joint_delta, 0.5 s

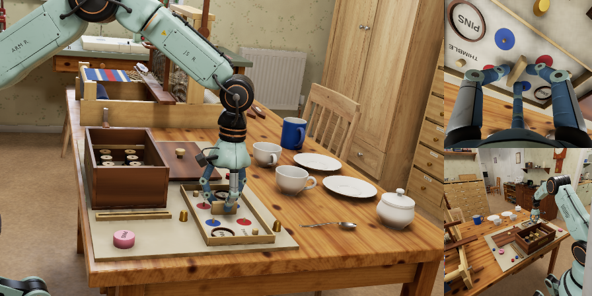R joints 29 32 81 6 56 -111, 491 -278 44, 0 -2 -100, 19 98 -2, 33, tips 0 -25 146, 21 12 146, -21 12 146. Torso joints 114. Base. Camera -51 -1200 524, 47 83 -31, 88 -45 12

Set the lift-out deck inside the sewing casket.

R499506504501489500484t500506500i494497500m506497500 B500500500
